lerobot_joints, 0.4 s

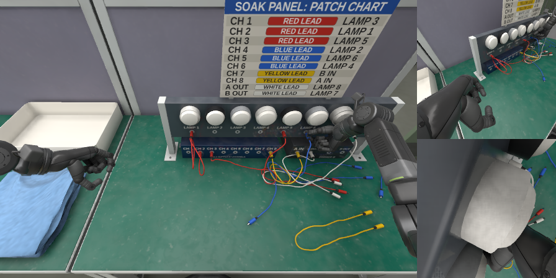R joints 42 40 -18 61 61 -82 97, 581 -378 942, 34 79 -51, 5 -56 -83, 1, tips 17 34 107, 18 56 109, 7 45 63, -10 43 56, -22 42 51. L joints 34 89 -49 120 106 -38 11, 350 278 1027, -20 -46 -86, -95 31 6, 13, tips 18 -27 107, 17 -67 108, 7 -44 74, -10 -40 66, -21 -39 59. Torso joints 393. Base. Head 0 47. Camera 71 1 1484, 68 0 -73, 0 -100 0
{"right_j1.pos": 41.8, "right_j2.pos": 39.6, "right_j3.pos": -18.1, "right_j4.pos": 61.1, "right_j5.pos": 60.8, "right_j6.pos": -82.1, "right_j7.pos": 97.1, "right_grip.pos": 1, "right_thumb_x.pos": 16.8, "right_thumb_y.pos": 34.2, "right_thumb_z.pos": 106.9, "right_index_x.pos": 18.5, "right_index_y.pos": 55.9, "right_index_z.pos": 108.6, "right_middle_x.pos": 6.8, "right_middle_y.pos": 44.9, "right_middle_z.pos": 62.8, "right_ring_x.pos": -10.3, "right_ring_y.pos": 43.3, "right_ring_z.pos": 56.0, "right_little_x.pos": -22.1, "right_little_y.pos": 41.8, "right_little_z.pos": 50.8, "left_j1.pos": 33.8, "left_j2.pos": 89.1, "left_j3.pos": -49.1, "left_j4.pos": 120.1, "left_j5.pos": 106.1, "left_j6.pos": -38.3, "left_j7.pos": 10.6, "left_grip.pos": 14, "left_thumb_x.pos": 17.7, "left_thumb_y.pos": -27.1, "left_thumb_z.pos": 106.8, "left_index_x.pos": 17.3, "left_index_y.pos": -66.9, "left_index_z.pos": 107.7, "left_middle_x.pos": 6.6, "left_middle_y.pos": -43.5, "left_middle_z.pos": 73.8, "left_ring_x.pos": -10.0, "left_ring_y.pos": -40.4, "left_ring_z.pos": 66.0, "left_little_x.pos": -21.2, "left_little_y.pos": -38.9, "left_little_z.pos": 59.2, "t1.pos": 392.6, "forward.pos": 0.0, "left.pos": 0.0, "turn_left.pos": 0.0, "pan.pos": 0.0, "tilt.pos": 47.0}

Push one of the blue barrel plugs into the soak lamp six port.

{"right_j1.pos": 38.1, "right_j2.pos": 39.8, "right_j3.pos": -16.2, "right_j4.pos": 65.8, "right_j5.pos": 58.7, "right_j6.pos": -77.3, "right_j7.pos": 103.4, "right_grip.pos": 0, "right_thumb_x.pos": 18.8, "right_thumb_y.pos": 48.3, "right_thumb_z.pos": 99.4, "right_index_x.pos": 21.4, "right_index_y.pos": 42.9, "right_index_z.pos": 100.2, "right_middle_x.pos": 6.8, "right_middle_y.pos": 44.9, "right_middle_z.pos": 62.7, "right_ring_x.pos": -10.7, "right_ring_y.pos": 42.7, "right_ring_z.pos": 55.8, "right_little_x.pos": -21.6, "right_little_y.pos": 41.9, "right_little_z.pos": 51.5, "left_j1.pos": 33.8, "left_j2.pos": 89.0, "left_j3.pos": -49.1, "left_j4.pos": 120.1, "left_j5.pos": 106.1, "left_j6.pos": -38.4, "left_j7.pos": 10.6, "left_grip.pos": 14, "left_thumb_x.pos": 17.0, "left_thumb_y.pos": -26.3, "left_thumb_z.pos": 106.0, "left_index_x.pos": 16.8, "left_index_y.pos": -66.7, "left_index_z.pos": 107.4, "left_middle_x.pos": 6.5, "left_middle_y.pos": -43.7, "left_middle_z.pos": 73.3, "left_ring_x.pos": -10.0, "left_ring_y.pos": -40.4, "left_ring_z.pos": 66.6, "left_little_x.pos": -20.9, "left_little_y.pos": -39.0, "left_little_z.pos": 59.3, "t1.pos": 392.6, "forward.pos": 0.0, "left.pos": 0.0, "turn_left.pos": 0.0, "pan.pos": 0.0, "tilt.pos": 47.0}
